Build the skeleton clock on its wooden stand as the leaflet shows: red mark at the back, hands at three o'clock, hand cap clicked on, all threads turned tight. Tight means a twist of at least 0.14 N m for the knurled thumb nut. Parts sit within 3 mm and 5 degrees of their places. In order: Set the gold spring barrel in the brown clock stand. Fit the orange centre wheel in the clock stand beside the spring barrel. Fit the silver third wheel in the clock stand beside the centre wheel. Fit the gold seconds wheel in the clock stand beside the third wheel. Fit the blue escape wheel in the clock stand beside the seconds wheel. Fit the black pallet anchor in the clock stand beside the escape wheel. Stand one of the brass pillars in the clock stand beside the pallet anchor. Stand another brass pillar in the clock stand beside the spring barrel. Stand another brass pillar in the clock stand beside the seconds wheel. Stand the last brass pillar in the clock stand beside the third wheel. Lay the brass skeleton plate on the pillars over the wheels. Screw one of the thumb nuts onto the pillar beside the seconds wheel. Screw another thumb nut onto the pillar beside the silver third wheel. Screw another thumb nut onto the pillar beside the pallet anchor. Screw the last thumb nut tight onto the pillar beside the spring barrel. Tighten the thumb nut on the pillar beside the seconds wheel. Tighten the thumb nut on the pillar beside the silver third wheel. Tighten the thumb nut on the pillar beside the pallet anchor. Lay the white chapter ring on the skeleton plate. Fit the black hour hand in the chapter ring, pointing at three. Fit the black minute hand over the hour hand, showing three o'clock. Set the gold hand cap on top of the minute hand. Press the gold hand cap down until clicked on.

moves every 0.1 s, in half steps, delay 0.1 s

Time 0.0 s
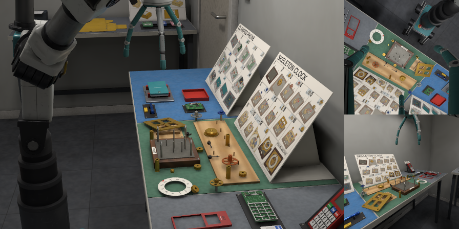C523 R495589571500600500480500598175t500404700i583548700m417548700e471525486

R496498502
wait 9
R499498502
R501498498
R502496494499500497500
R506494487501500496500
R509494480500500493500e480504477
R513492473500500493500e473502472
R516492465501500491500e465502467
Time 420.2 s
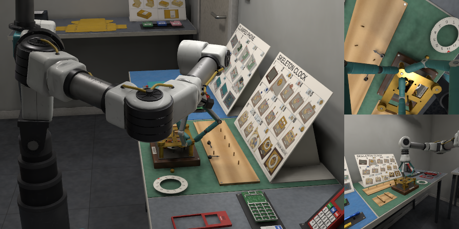C523 R520658564499600500400499496015t500488664i514507667m488509667e493594481

R494496501498544499500t500517490i473485480
R494496501498540499500m525482480
R494496501500532500500
R496498502501524498500t500517491i472487479
R497498501501518498500
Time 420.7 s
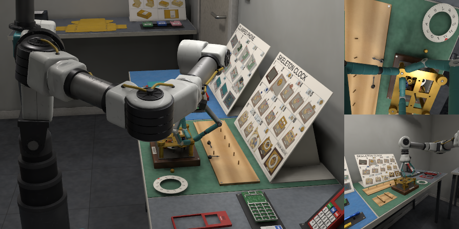C523 R520658564500600499402500521015t500488663i514507667m488509667e493595481

R497498501500516500500
R496498502500516500500
R496498502500516500500
R497498501500516500500t500516492i471488478m525482479
R496498499500516500500
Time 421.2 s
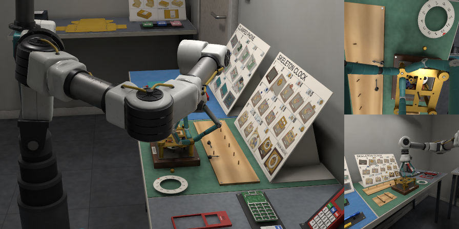C523 R520658564500600499405500531015t500489663i514507667m488509667e493595481

R494498501500516500500
R497498501500500500500
hold
Rt500515493i470489477m525481478
hold
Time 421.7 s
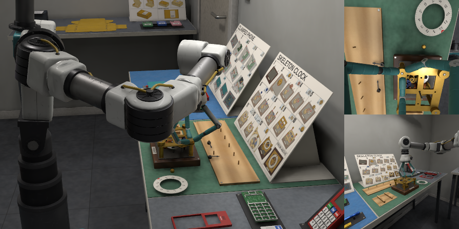C523 R520658564500600499406500534015t500489663i514507667m488509667e493595481

hold
R499498502500512500500
R497498501500522500500t500515494i470489477
R497498501500522500500
hold
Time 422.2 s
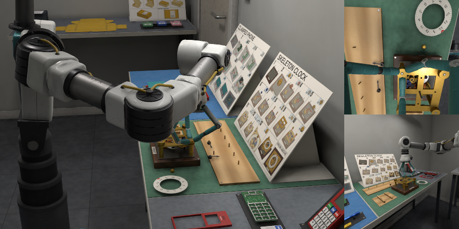C523 R520658564500600499408500538015t500489663i514507667m488509667e493595481

Rt500514495i469489476m525481477
hold
hold
Rt500510497i476490483m520485483
Rt500503499i491497495m508494495
Rt500499500i500500501m500500501
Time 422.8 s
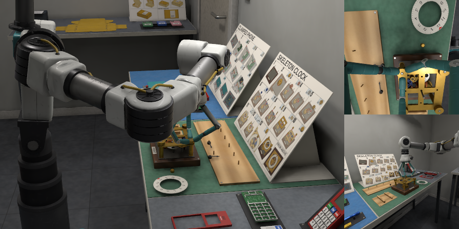C523 R520658564500600499409500542015t500488664i514507667m488509667e493595481

Rt500499500i501501500m499501500
Rt500498500i502501500m498501500
Rt500497500i502502499m498501499
Rt500493502i504503500m495502500
R498498503t500491503
Rt500492503m496501500
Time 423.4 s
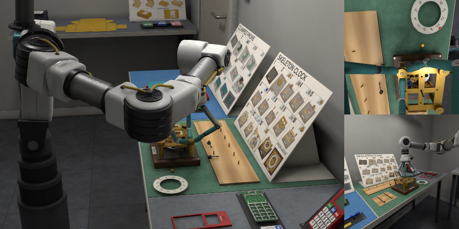C523 R520658564500600499409500542025t500483664i518510667m484511667e493595481

Rt500497502
R496494502m499499500
R490476501500496500500
R477460499500486500500
R453458495500458500500
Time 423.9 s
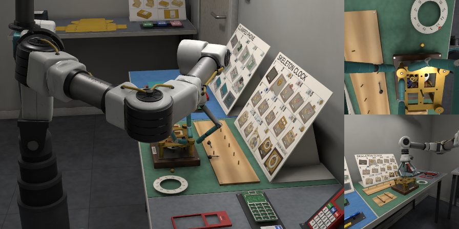C523 R519657564500600499409500542031t500478667i519510668m481511667e493594481

R429468491500428500500
R411486489500406500500
R407500488500398500500
R411512489500404500500
R425516490500418500500e474500471
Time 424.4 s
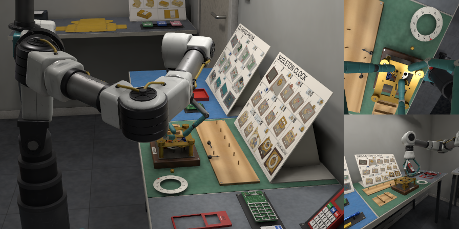C523 R506653562500600500400500493031t500478667i519510668m481511668e489594476

R448512494500444500500
R469506499
hold
hold
hold
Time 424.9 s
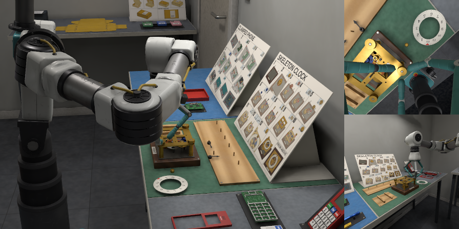C523 R498655561501600500407501463031t500478667i519510668m481511668e488593474

hold
R497504501
R496512502
R494516501501500503500
R496516502
R497512501
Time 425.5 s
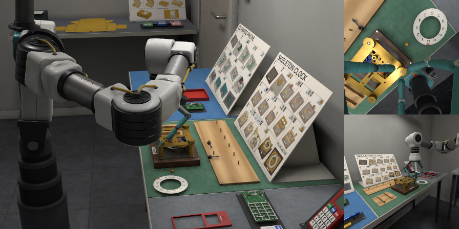C523 R497657561500600500407500463031t500478667i519510668m481511668e487594474

R497506501500500500500
hold
hold
hold
Rt500504501i495498500m504498500
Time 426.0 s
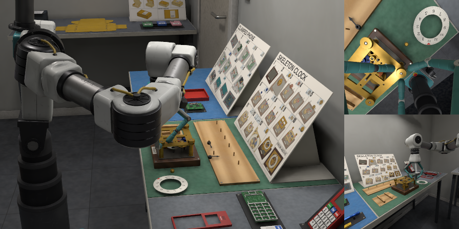C523 R497658561499600500407500463031t500478667i519510668m481511668e487595474

hold
R499498502500502500500t500505500i495498500m504498500
Rt500505500i496497500m504498500
R499498502500506500500t500505500i496497500m504498500
R498498503500512500500t500500499i500499500m504497500
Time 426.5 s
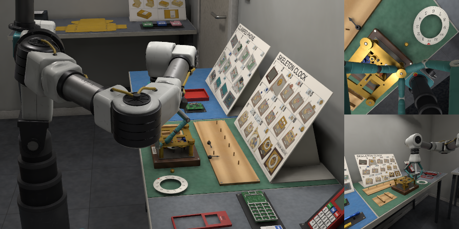C523 R497658561499600500407500464018t500484668i513508668m486508668e487595474

R498498503500520500500t500505496i494497496m505497496
R498498503500528500500t500514491i484491489m515491490
R499498502500536500500t500521486i476487482m522487483
R497496501498540499500t500516490i480489487m518489488
R497496501498542499500t500517490i477487485m520487486
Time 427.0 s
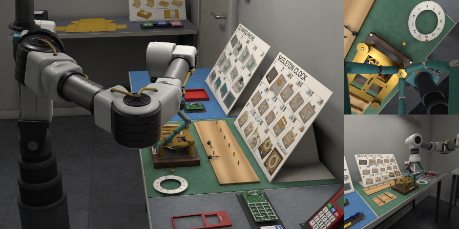C523 R497659561499600500402499482016t500486666i513508667m488508667e487595474

R497496501498542499500t500519488i475486482m523485483
R497496501501542498500t500521486i473485480m525484481
R497496501501542498500
R497496501501538498500
R497496501500530500500t500520487
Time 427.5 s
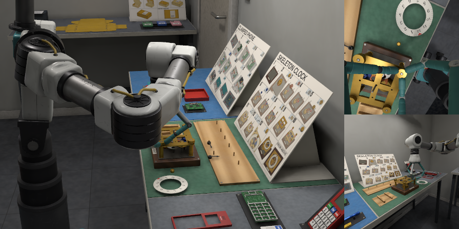C523 R497659561499600500400499509016t500486665i513507667m488509667e487596474

R497496501500524500500
R497496501500518500500
R497496501499516497500
R497496501499516497500
R497496501499516497500i471486480m524483481
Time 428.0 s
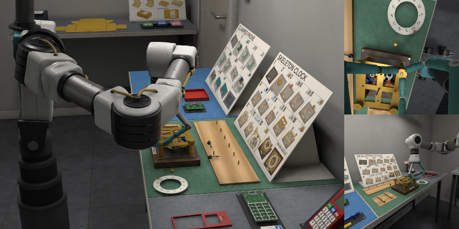C523 R497659561499600500402499522016t500486666i514507667m488509666e487596474

R497496501501514498500
R498496503500514500500
R498496503500514500500
R498496503500514500500i471488480m525481481
R498496503499516497500
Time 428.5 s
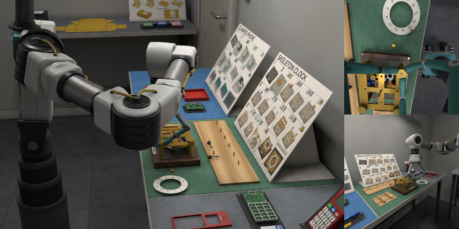C523 R497659561499600501405499531016t500486666i513505667m488510667e487596474

R498496503499520497500
R498496503498528499500
R499496502498530499500t500520488i470490480e496492495
R499496502498528499500m523479480
R498496503498522499500i469492479
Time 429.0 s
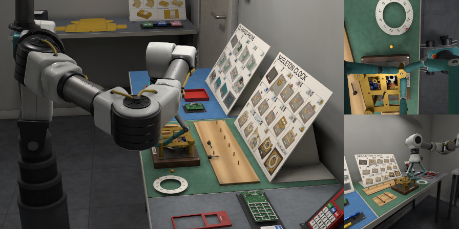C523 R497659561499600501411499546016t500487665i514504667m489511666e487595474

R498496503500518500500
R498496503500516500500m522477480
R498496503500514500500
R498496503499514497500i468494479m521476480
R498496503499514497500
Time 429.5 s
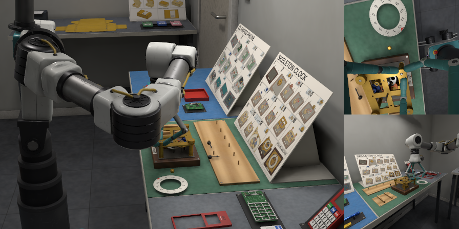C523 R497659561499600501416499554016t500487666i514504667m489511666e487595474

R498496503498516499500
R498496503498516499500
R498496503500516500500i468494479m521475479
R499496502500516500500
R499496502500516500500
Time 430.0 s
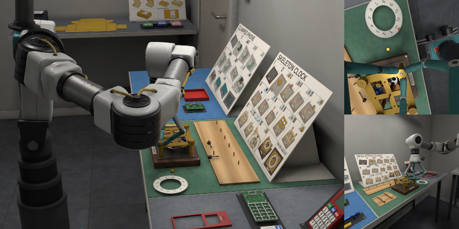C523 R497659561499600501422499562016t500486666i512506666m489511667e487595474

R499498502500500500500
hold
Rt500519489i469494480m521474479
hold
hold
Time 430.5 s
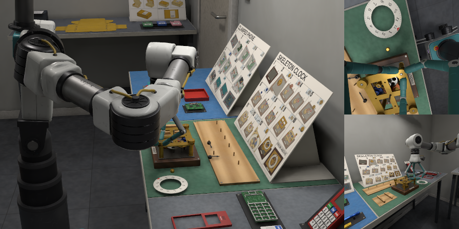C523 R497659561499600501421498562016t500486666i512506666m488511667e487596473

R499496502498512499500
R499494502498522499500i469494480m521473478
R499494502498522499500
hold
hold
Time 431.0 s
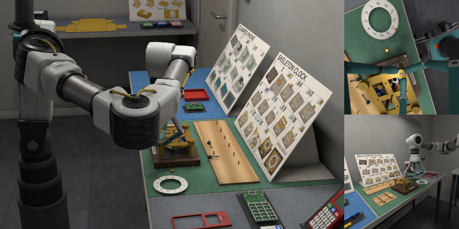C523 R497659561499600501427499568016t500486666i512506666m488511667e487596473

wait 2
Rt500515492i478492487m519481484
Rt500505497i491499496m506492496
Rt500499500i500500501m500500501
R499496502t500499500i501501500m499500500
R499496502500502500500t500498500m498501500
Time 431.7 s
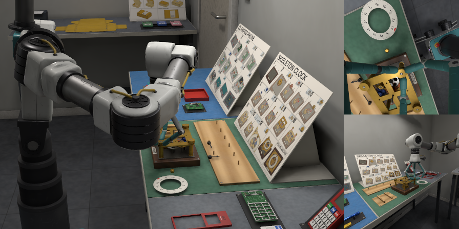C523 R497658561500600501428499569019t500484666i514507668m488512668e487596473

Rt500498499i501501499m497500499
Rt500495500i505503500m495501500
Ri506504500m495500500
Rt500497501i504503500
Rm498499500
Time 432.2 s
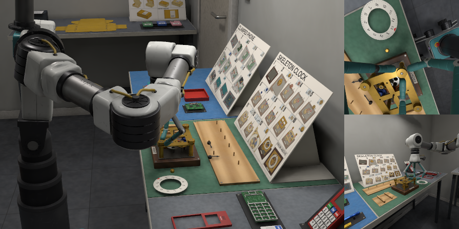C523 R497658561500600501428499570030t500479666i519511667m482512667e487596473

R498496503t500499501
R502478511500494500500
R512458525500482500500
R529452551498452499500
R544460575498422499500
R555474594498400499500
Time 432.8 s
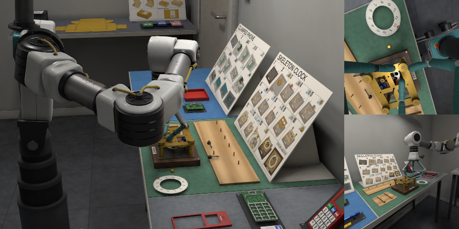C523 R500653565500600501420499559031t500478667i519511667m481511668e493594480

R561488603499388497500e566496595
R562498604499386497500
R559506602499386497500
R552518588498402499500
R540524570499422497500
